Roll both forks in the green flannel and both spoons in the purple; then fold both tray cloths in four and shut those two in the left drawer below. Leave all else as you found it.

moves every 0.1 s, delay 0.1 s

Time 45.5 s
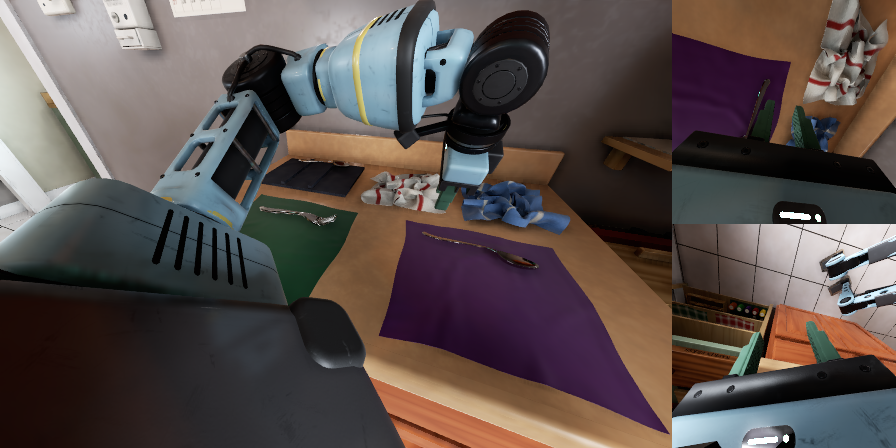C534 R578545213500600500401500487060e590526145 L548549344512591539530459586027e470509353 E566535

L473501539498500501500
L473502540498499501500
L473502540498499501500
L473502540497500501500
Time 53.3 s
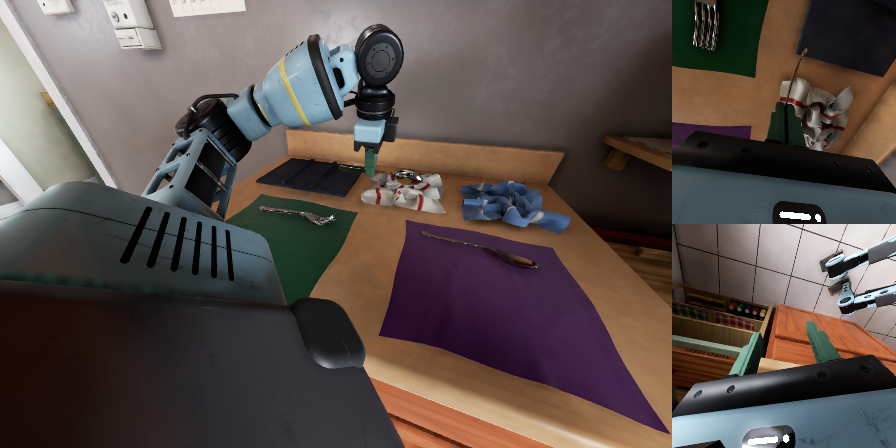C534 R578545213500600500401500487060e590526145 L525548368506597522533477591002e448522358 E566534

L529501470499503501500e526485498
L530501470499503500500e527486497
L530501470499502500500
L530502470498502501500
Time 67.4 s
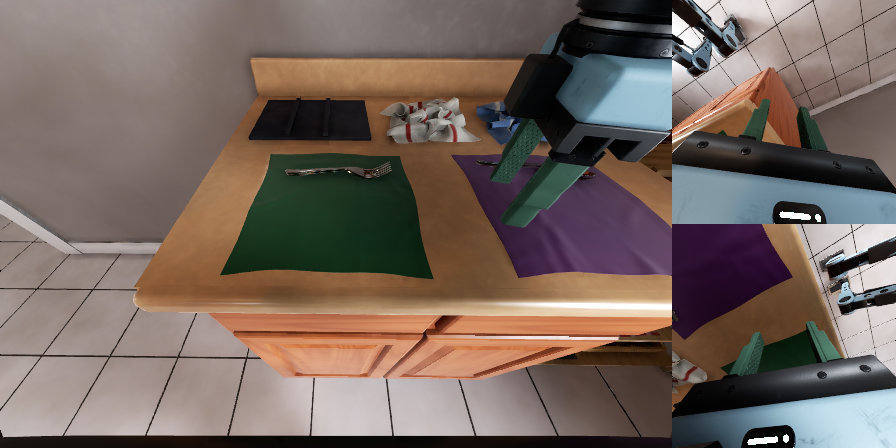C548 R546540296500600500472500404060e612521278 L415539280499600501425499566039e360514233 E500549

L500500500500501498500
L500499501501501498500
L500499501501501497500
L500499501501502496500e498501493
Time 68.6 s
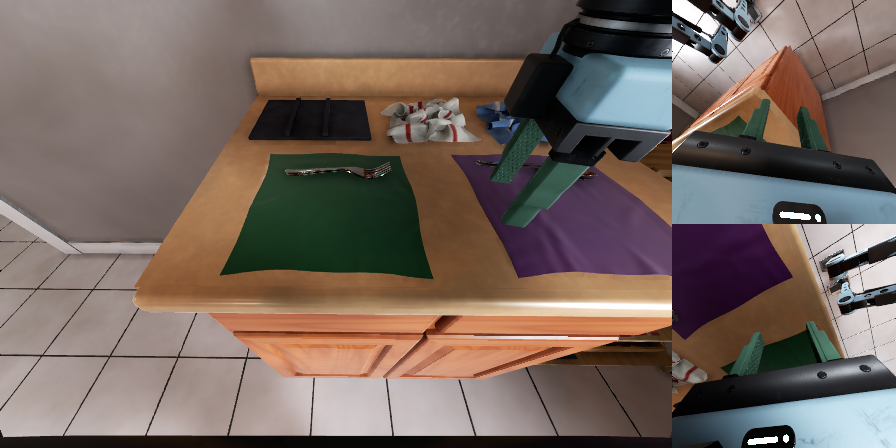C548 R546540296500600500472500404060e613521278 L415536283525596509435510575039e357520225 E500549

L502494506507506488500e496512490
L502494507508506488500e496514491
L502493507508507487500e497513492
L503492508509507487500e497516495
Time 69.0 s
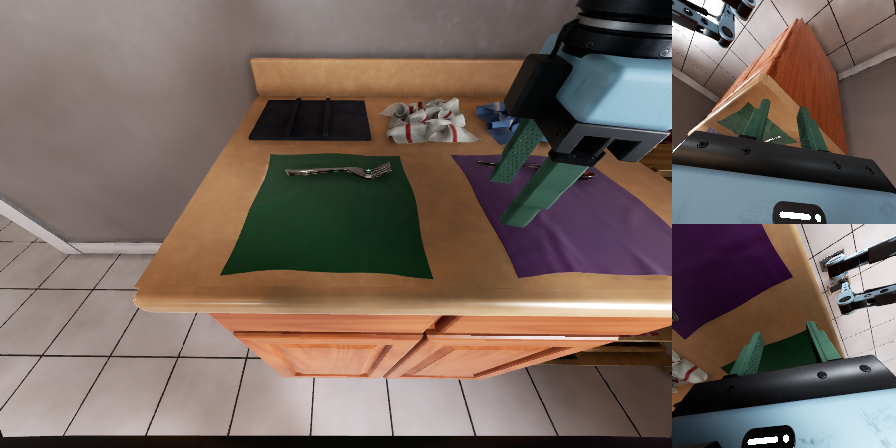C548 R546540296500600500472500404060e613521278 L415533285543589516444513582039e355525221 E500549

L504491510511507486500e497519496
L504490511512508486500e497520496
L505488511513508486500
L506487512513508486500
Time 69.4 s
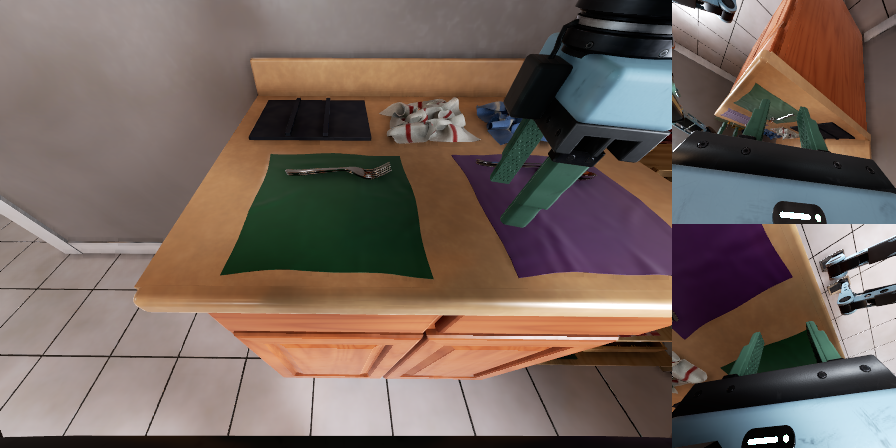C548 R546540296500600500472500404060e613521278 L417529290562574524456508589039e354533220 E500549

L506486513514508486500
L507485514516509486500
L508483515517509486500
L509481515517508486500
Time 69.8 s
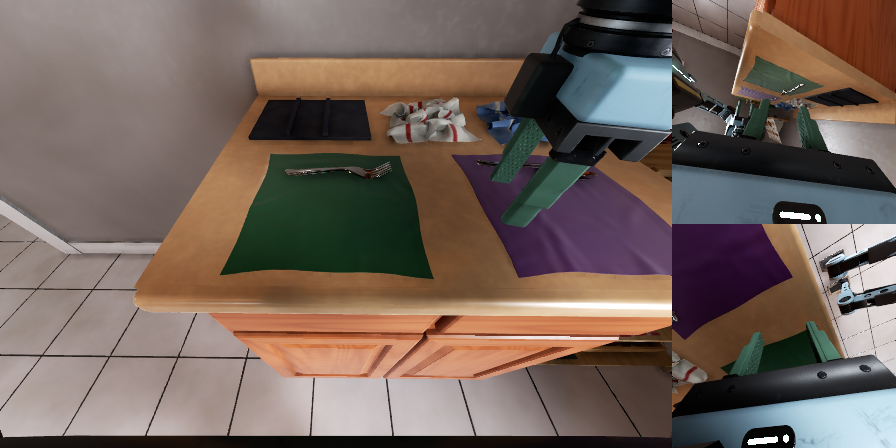C548 R546540296500600500472500404060e613521278 L419522296579553530469494595039e354538220 E500549

L510480515517508487500
L511479516517508487500
L513478517518507487500
L515476517518506488500e505537538
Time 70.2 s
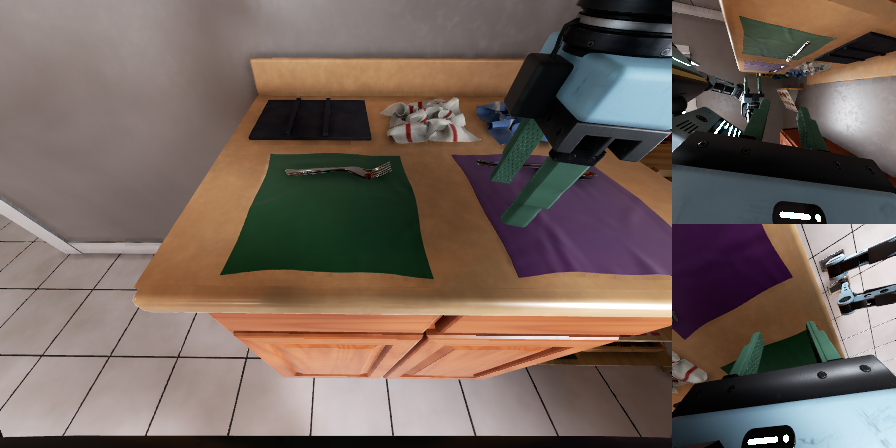C548 R546540296500600500472500404060e612521278 L424513303591529531477474594039e354533220 E500549

L516475516518506489500
L521470520522508487500e503502527
L528462525527509484500e505509540
L536457530530510482500
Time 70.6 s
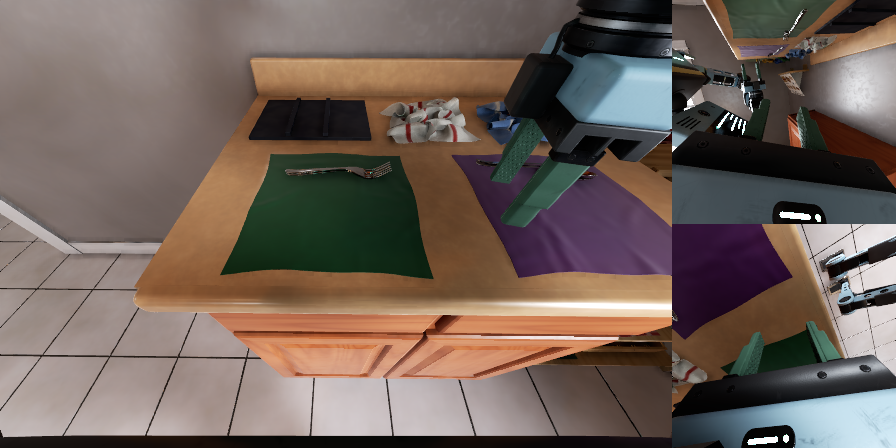C548 R546540296500600500472500404060e612521278 L428508306593522529479465591039e355531223 E500549

L543462538528512482500e536585612
L550478550519514484500e547589625
L558500562508516489500e527513593
L567523572498518494500
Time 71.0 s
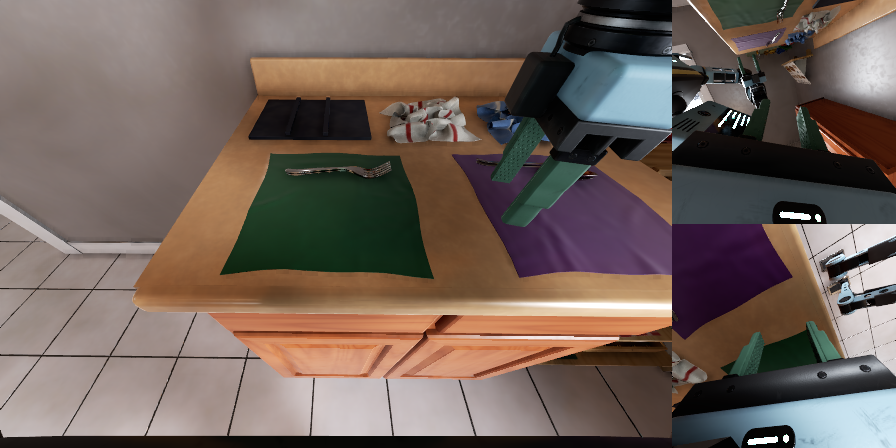C548 R546540296500600500472500404060e612521279 L438503313596515523486453587039e357530236 E500549

L572544570489517501500
L566552552484513510500e568569603
Re501499499 L552542527487508517500e558550571
L544542522486505522500e555526556
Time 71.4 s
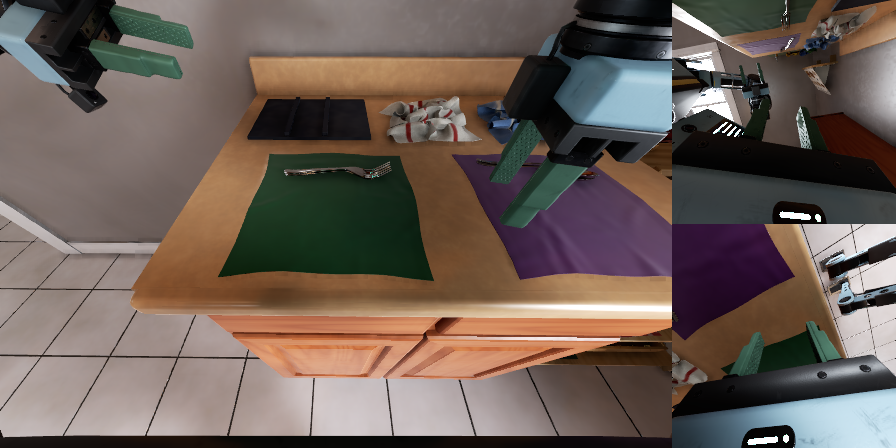C548 R546540296500600500471500404060e613520278 L463519332597526500509467594039e377541272 E500549

L544543522487504523500e546494540
L537535515491503523500e536476527
L530531509494502524500e534475521
L524528508495501524500
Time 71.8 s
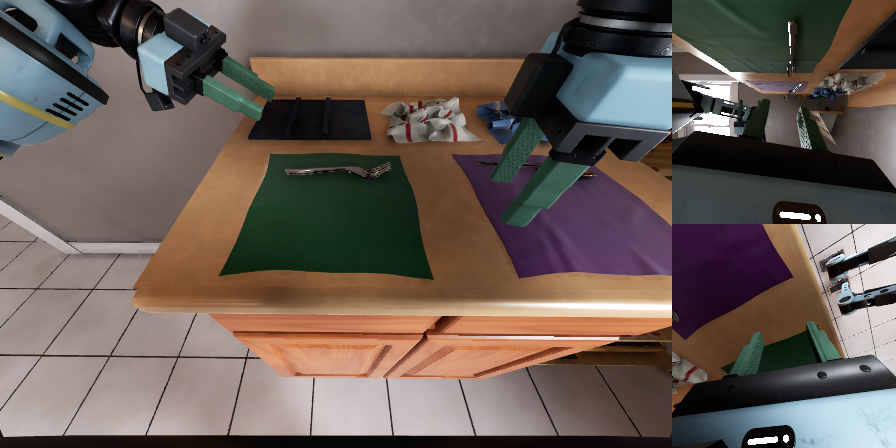C548 R546540296500600500472500404060e612521278 L480536339582556488522488597039e395536286 E500549

L519526508496500524500e534473515
L513521508498499524500e535479513
L509517510497500526500
L508511513495501528500
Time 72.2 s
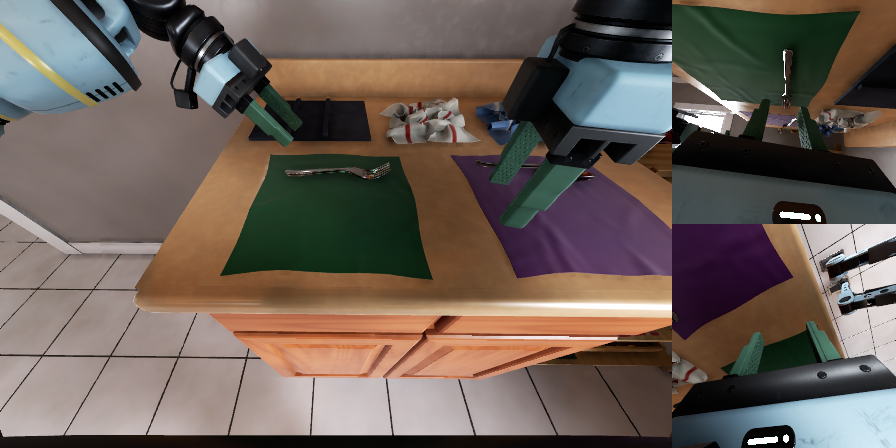C548 R546541296500600500472500404060e613521278 L485546340566574492520493598039e400524287 E500549

Re500500500 L508513517494500534500
L517506512492505533500
L520507511490506536500
L518502514492503542500
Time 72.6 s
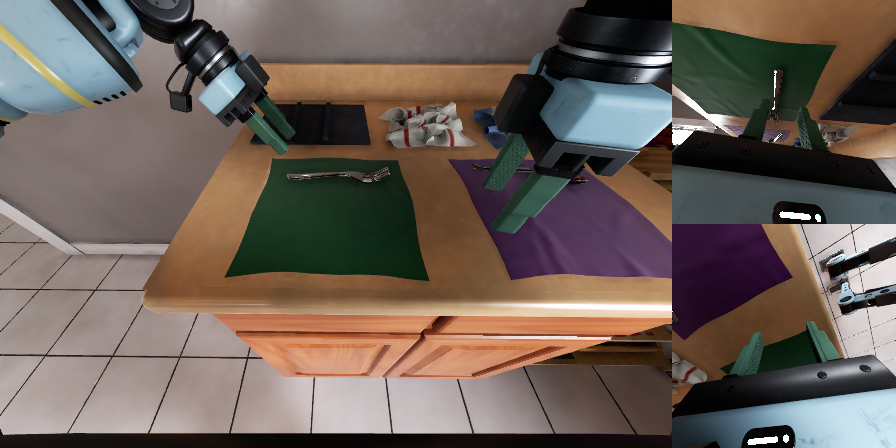C548 R546543297500600500472500404060e613524279 L481551344557582500511493599039e399524287 E500549

L515500516492501549500
L519495516490502547500
L520493517489501548500
L518491519490499552500
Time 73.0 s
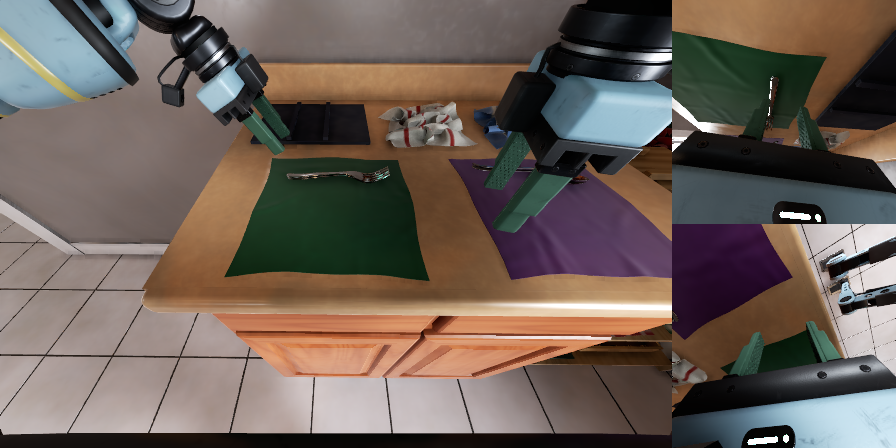C548 R546543297500600500472500404060e613524279 L477552345544589509503489599039e399522286 E500549

L524487517487501548500
L527487518486502547500
L526486519486501548500
L525485519486500549500
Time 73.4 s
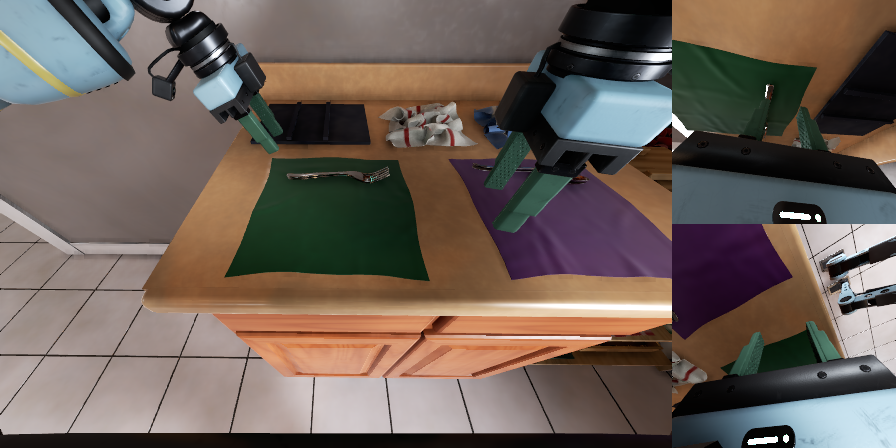C548 R546543297500600500472500404060e613524279 L476552345541590511501487599039e399522286 E500549

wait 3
R499500499
R497500498499501502500 L525485519487500550500
R494501497497501504500
R492501496496502505500e500500499
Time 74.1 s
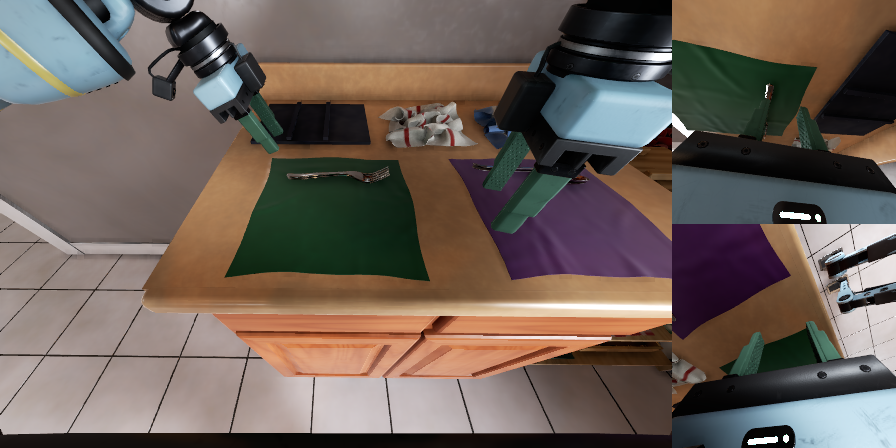C548 R545543296497600498471498404060e613524279 L476552345541590511502487599039e399522286 E500549

R489501495496503505500e500498499
R486501494495503507500e500498499
R483500492493504509500e501499499
R482499491492505510500e501499498
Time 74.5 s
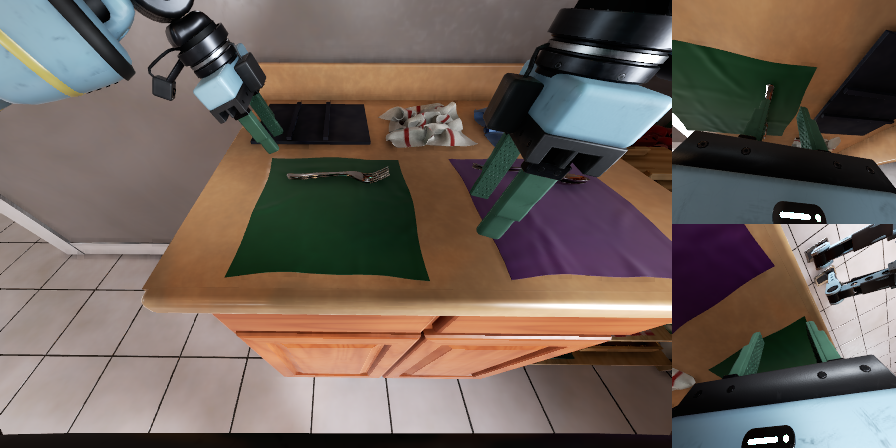C548 R539544293487599491467487406060e613524279 L476552345541590511502487599039e400522286 E500549

R480497490491506510500e501499498
R477496489489507511500e501499498
R475494489488509513500e501499498
R474490489486510514500e502500498
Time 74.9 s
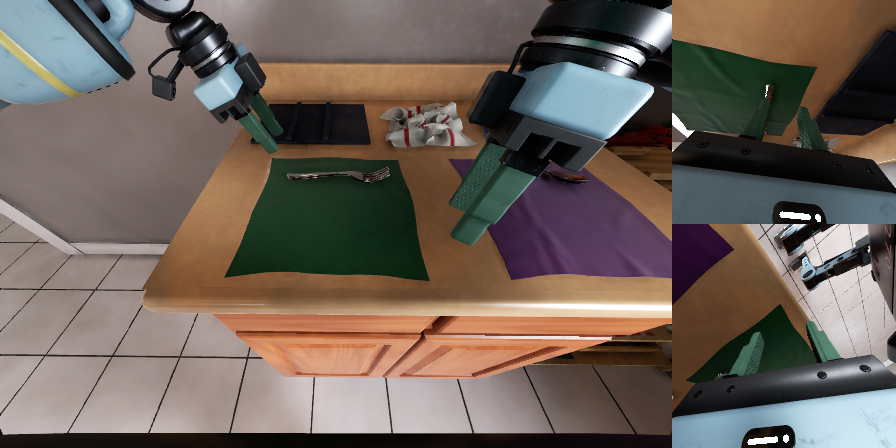C548 R530542289470593479461467414060e613523279 L476552345541590511502487599039e400522286 E500549

R473487489484511514500e502500498
R471484490483512515500e502499498
R470480492481514515500e502499497
R471476495479516515500e502499497
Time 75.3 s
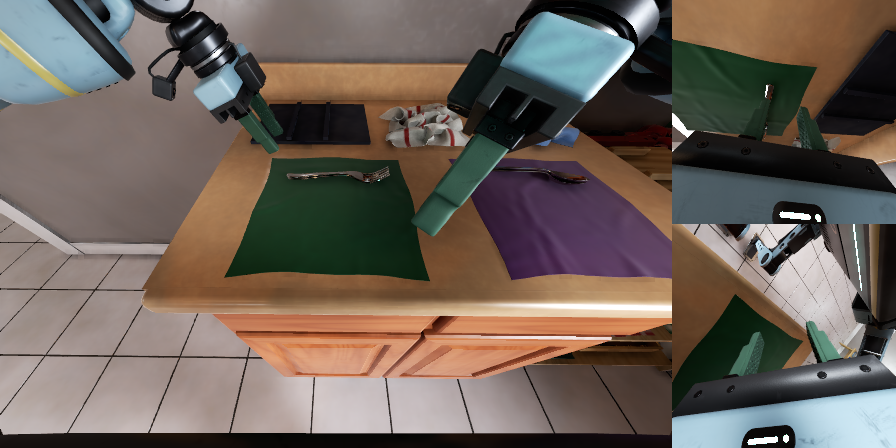C548 R518535285447577464457439433060e614523278 L476552345541590511502487599039e399522286 E500549

R471472499477517516500e502499497
R472469504475518516500e503499497
R473466510473520515500e502499497
R475463516471521515500e502499497
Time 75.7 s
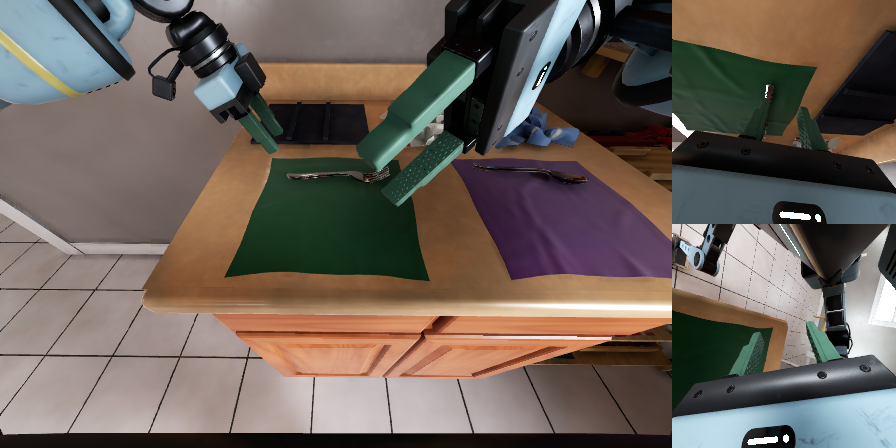C548 R506522286422548459461412472060e614522277 L476552345541590511502487599039e399522286 E500549

R479462523470522515500e503499496
R483462531468523515500e503499496
R487463540466523516500e503499496
R492465549464524515500e502499497
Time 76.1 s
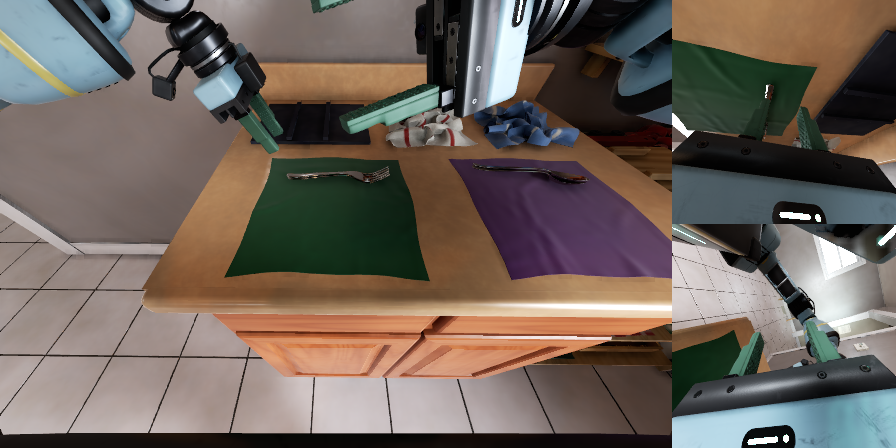C548 R498506299404512474481405526060e615521276 L476552345541590511502487599039e399522286 E500549

R498469556462525515500e501500497
R503473563460525516500e500500498
R508479569458525516500e497499501
R512485574455525517500e494499503
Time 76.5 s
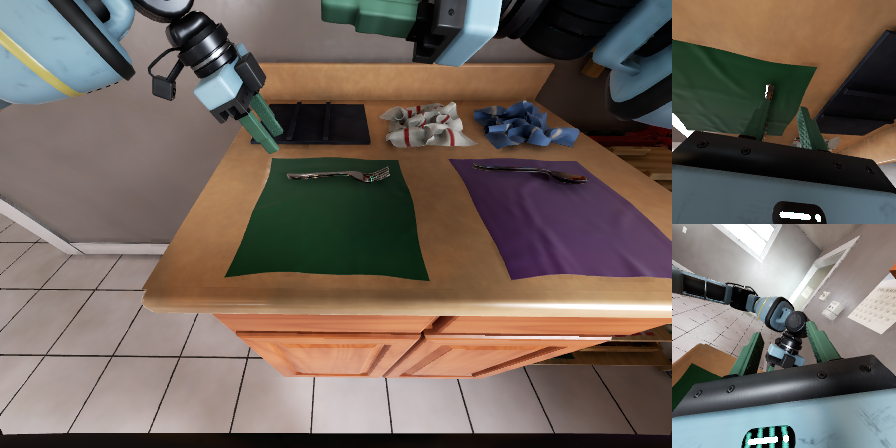C548 R499495325402485511518437575060e615521276 L476552345541590511502487599039e399522286 E500549

R516491577452524520500e491499505
R518500576450523521500e488499508
R517509570450522522500e485497509
R512515557452520522500e483496509
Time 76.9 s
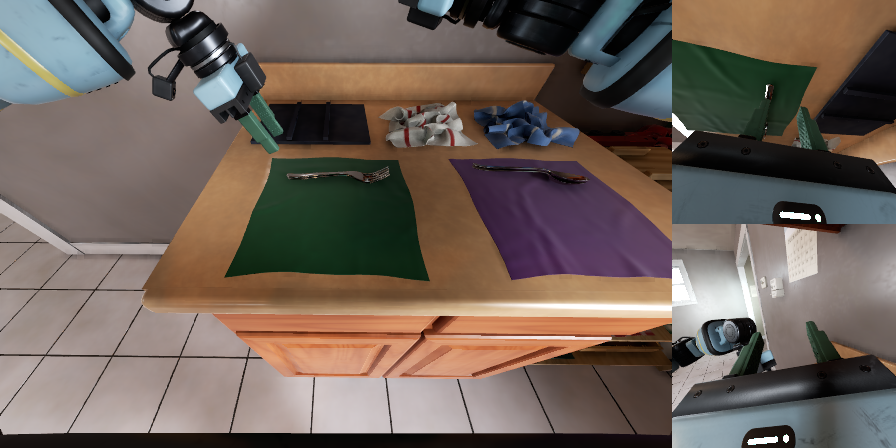C548 R506494356418483555554510583060e611519279 L476552345541590511502487599039e399522286 E500549

R504518541456517522500e481494509
R496517525463514520500e481492508
R490514514469512519500e481490506
R488510507472511518500e480487505
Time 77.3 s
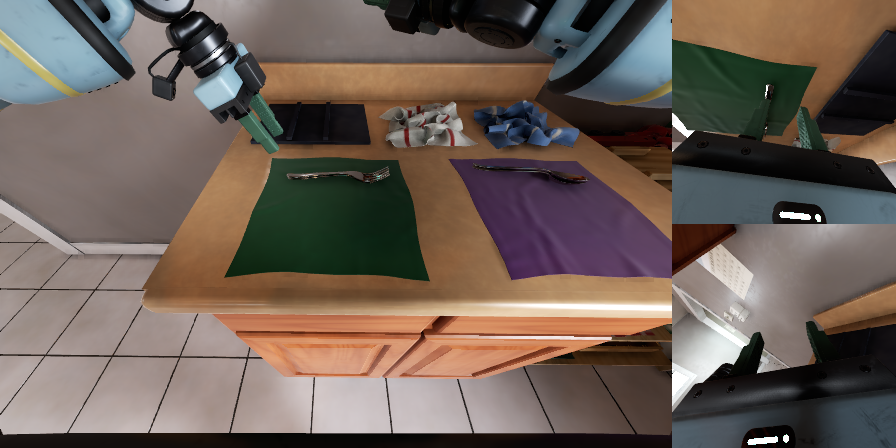C548 R506501369435499576557566549060e603516283 L476552345541590511502487599039e399522286 E500549

R488507503474512519500e480486503
R491505502472515520500e478485502
R496504501470518521500e477484501
R500504498469518520500e479485500
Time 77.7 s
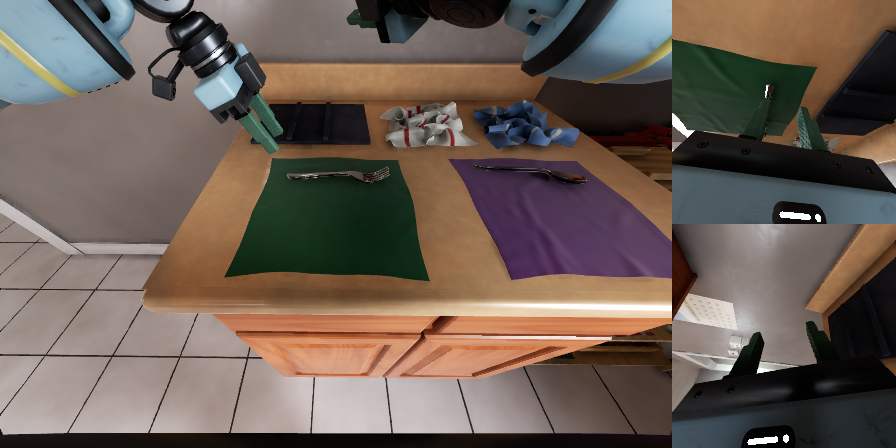C548 R502504370450516585539592505060e595510285 L476552345541590511502487599039e400522286 E500549

R503505495470516516500e482487499
R503508492472513511500e483489498
R502512489473511508500e484492498
R503519489473511505500e484494499
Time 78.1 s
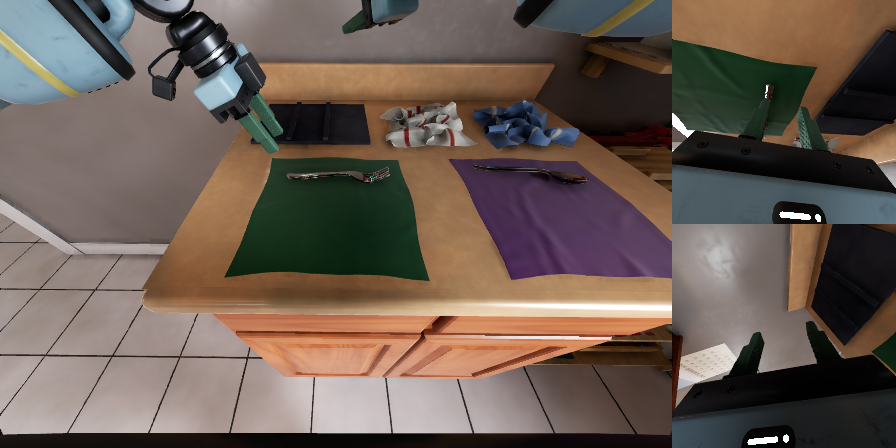C548 R503508367463544582518590460060e588505285 L476552345541590511502487599039e399522286 E500549

R506527490472511502500e482496500
R510537492472511498500e480499502
R514543494472511495500e479503503
R516544495473510493500e478505504 L525485519
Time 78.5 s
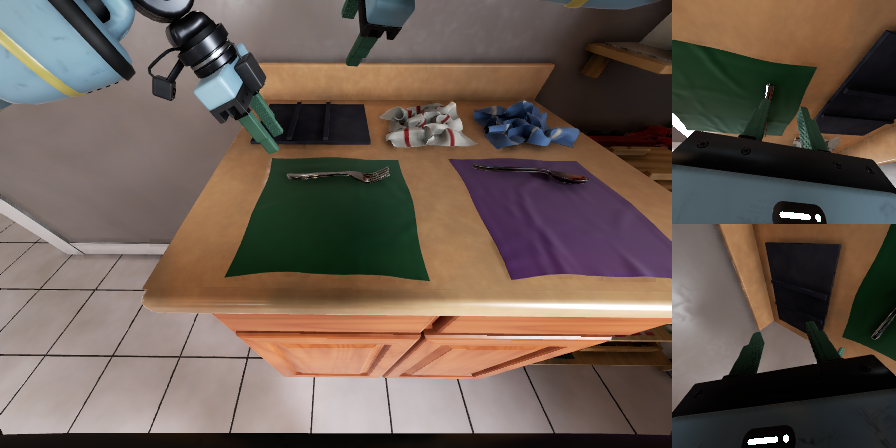C548 R507522364476574563509566425060e581504287 L476552345541590511502487599039e399522286 E500549

R516540494476509493500e479506504
R515536491478508493500e480506503
R513530489480506494500e482506502
R511525488481505494500e482505502
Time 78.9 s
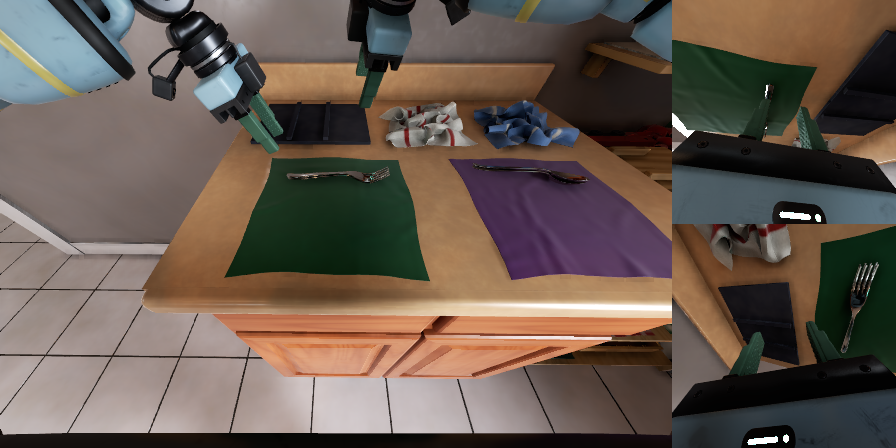C548 R513537360490593536504537407060e574506290 L476552345541590511502487599039e400522286 E500549

R509520488483504495500e483505501
R508516488485504496500e486505501
R506513489487503497500e488505500
R505511490489503498500e489504500
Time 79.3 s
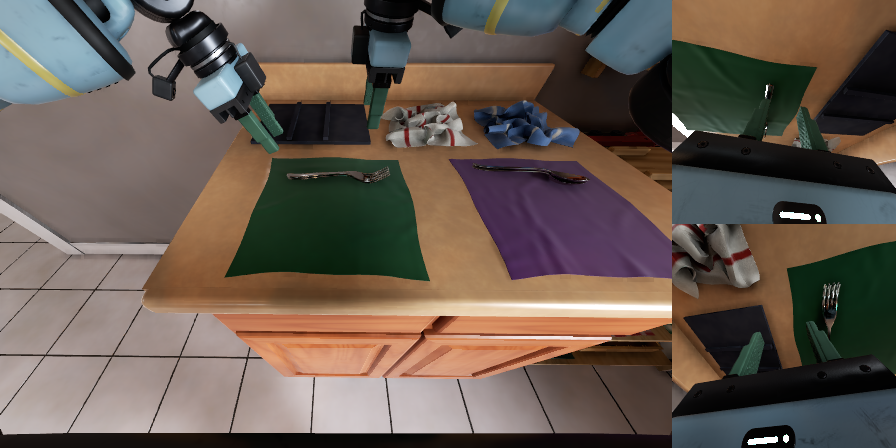C548 R517545355497599515501515401060e569508291 L476552345541590511502487599039e400522286 E500549

R504508490491502498500e490504500
R504505492492502498500e491503499
R502504493494501499500e492503499
R501503495496501499500e494502499
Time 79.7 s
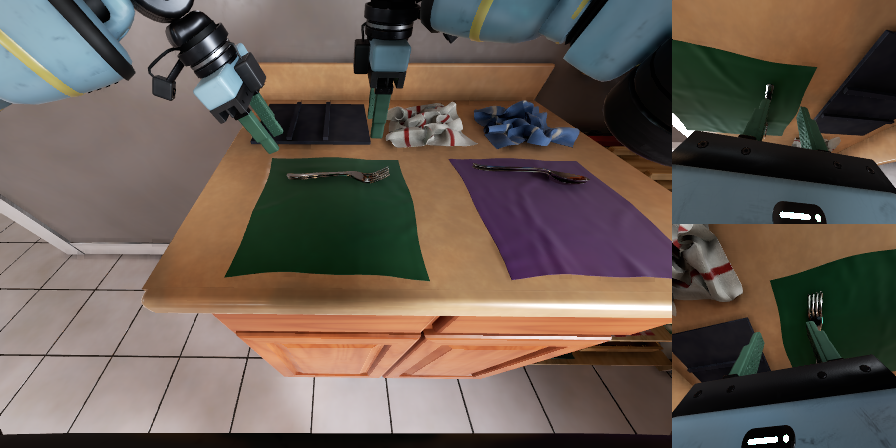C548 R518547351500600502498502400060e566509291 L476552345541590511502487599039e400522286 E500549

R501502497497500500500e495502498
Re497501498
R501500500500500500500
hold
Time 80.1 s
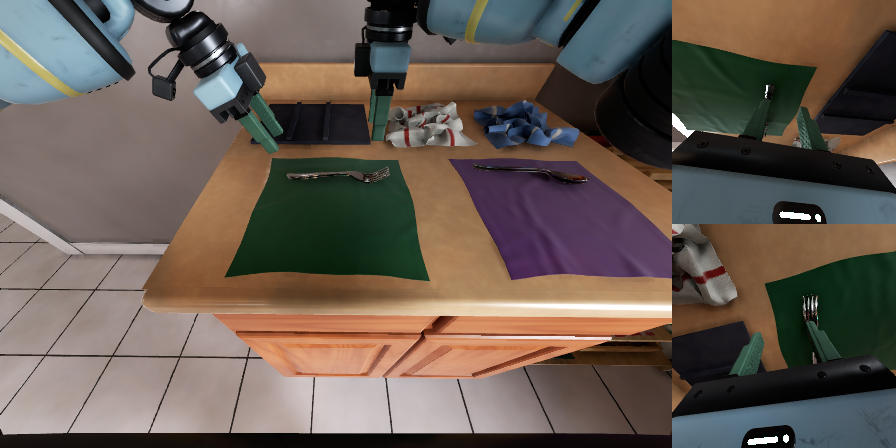C548 R518548351500600500498500400060e565509291 L476552345541590511502487599039e399522286 E500549

hold
R500500500
L523485519
L520484518
L523486514483503543500
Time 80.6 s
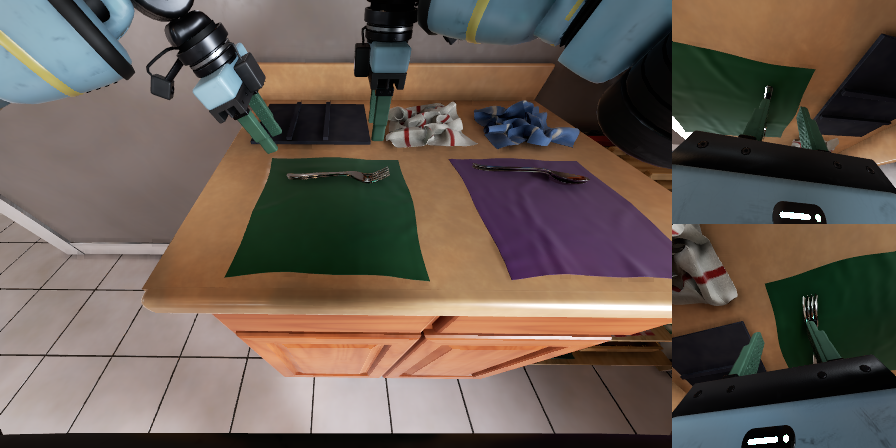C548 R518548351500600500498500400060e565509291 L473550346534593516498484599039e399520286 E500549

L520489512480505539500
L511488510
L500487506480506538500
L488486502480507537500
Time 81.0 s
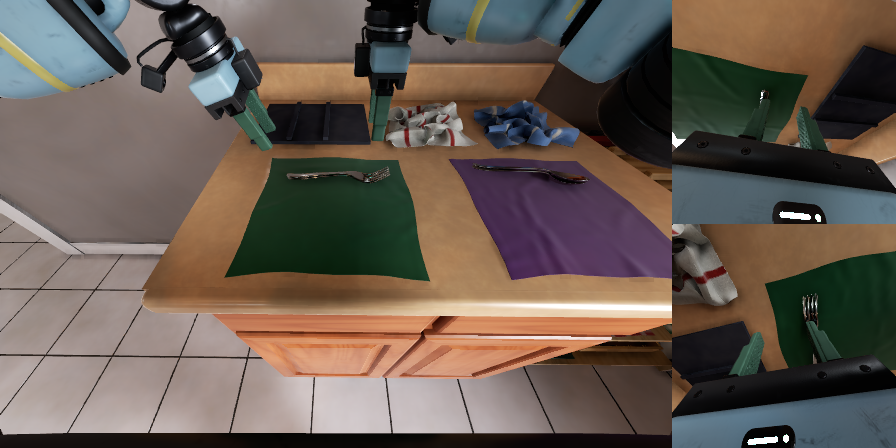C548 R518548351500600500498500400060e565509291 L472551346532593516498484599039e399520286 E500549

L485487498481508531500
L478490493481509528500
L484492491486509517500
Re497502498 L481496485489509512500e510478495
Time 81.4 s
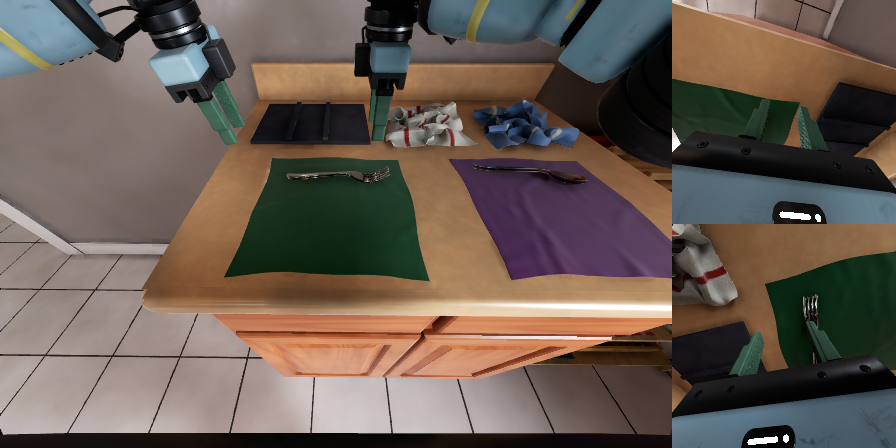C548 R518548351500600500498500400060e566509292 L458548344513599510500490600039e400517285 E500549

Re496504498 L474496482495506507500e490486486
Re495507499 L466500479500502502500e472505480
Re496505498 L459499477503500499500e462512474
Re495504498 L459499474504500499500e461513470
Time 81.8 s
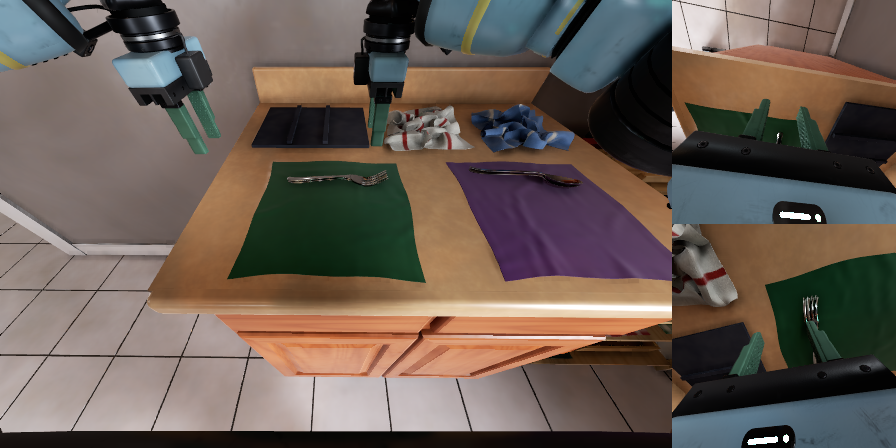C548 R518551351500600500498500400060e565511292 L445549336505600504508496600039e388517278 E500549

Re496505498 L462499472505500500500e463514468
Re496505498 L465500471505500500500e466514467
Re496505498 L466502471505500501500e470514466
Re496505498 L468503471505499501500e473514465
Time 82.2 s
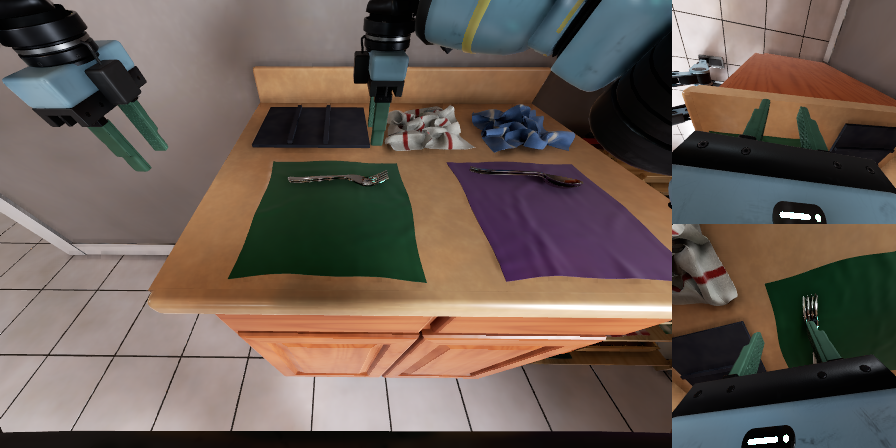C548 R518550351500600500498500400060e566511292 L428548325506599512508488599039e372523264 E500549

Re496505498 L472503471505499501500e476514466
Re496505498 L475503472505499502500e480513468
Re496505498 L478503475504498502500e484512470
Re496505498 L481504477504498502500e487511473
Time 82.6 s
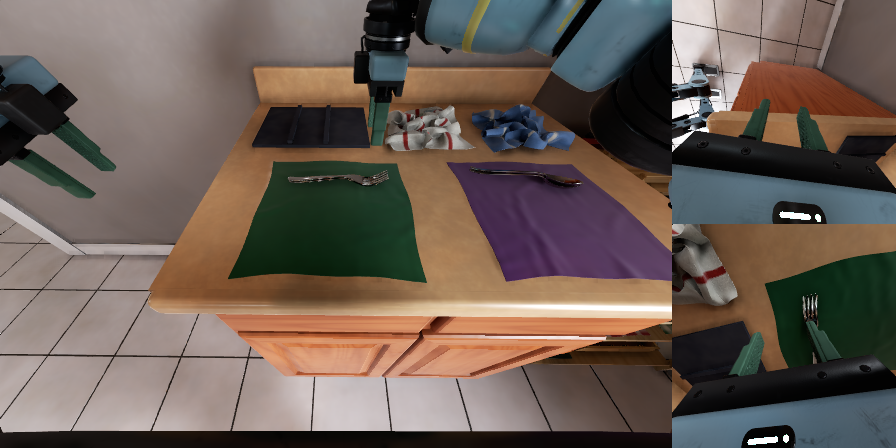C548 R518550351500600500498500400060e566511292 L416549312503598520507480598039e363529250 E500549

Re496505498 L485504480503499502500e490510476
Re496505498 L488503483502499502500e493508480
Re496505498 L491502487502499502500e495506484
Re496505498 L494502491502499501500e497505488
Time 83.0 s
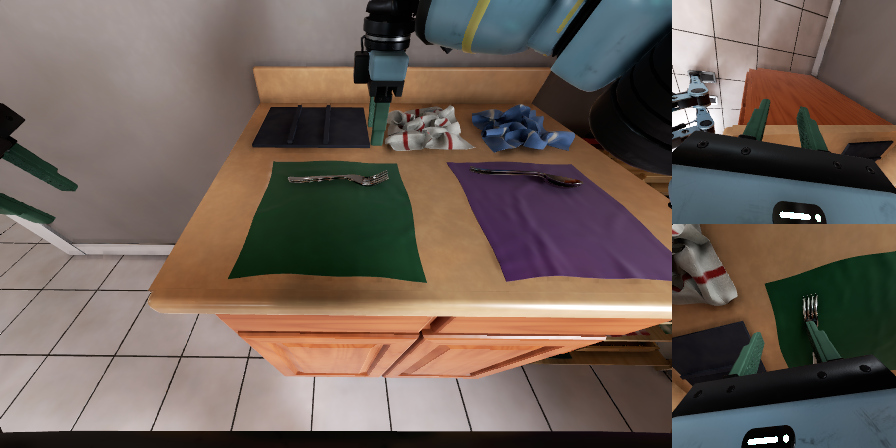C548 R518550351500600500498500400060e566511292 L409551304500597525506475597039e359532242 E500549

Re496505498 L496502495e499503493
Re496505498 Le500501498
Re496505498 L500500500
Re496505498
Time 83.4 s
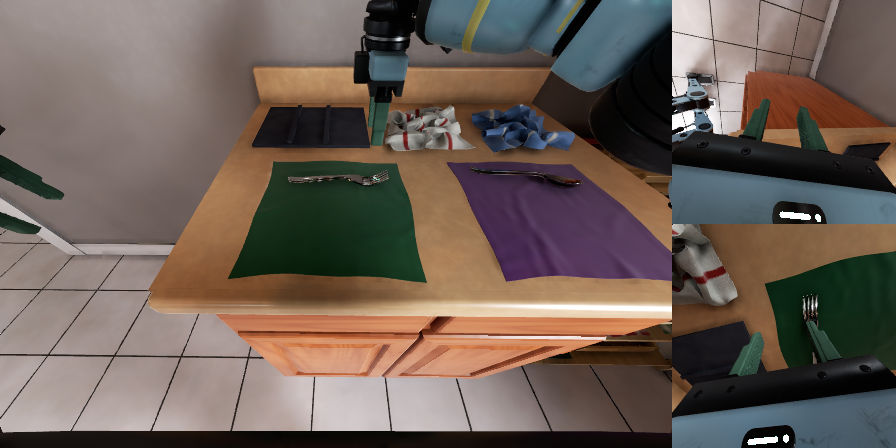C548 R518550351500600500498500400060e566511292 L408551302500597526505474596039e358533240 E500549

Re496505498
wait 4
L501500500
hold
L502500500500501501500
L503499500e501495500
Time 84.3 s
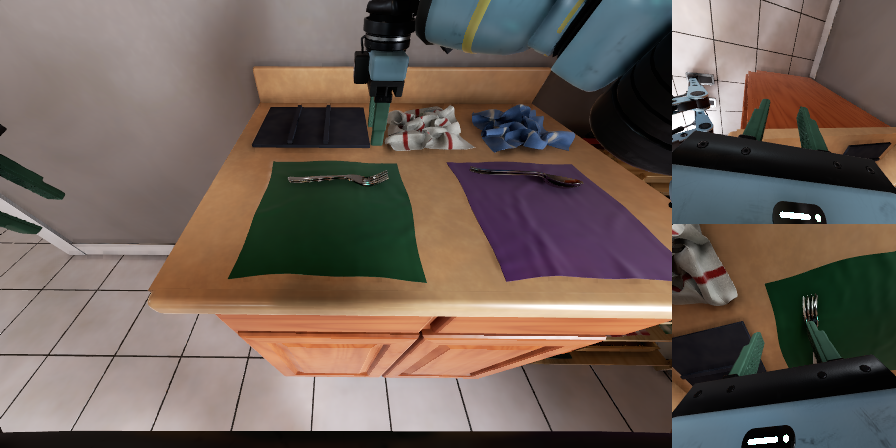C548 R518550351500600500498500400060e566511292 L409551302499597526506474596039e358533240 E500549

L503499501501502501500e500494499
L503499501e501496500
L504500500500502501500e500495499
L504499500500502501500
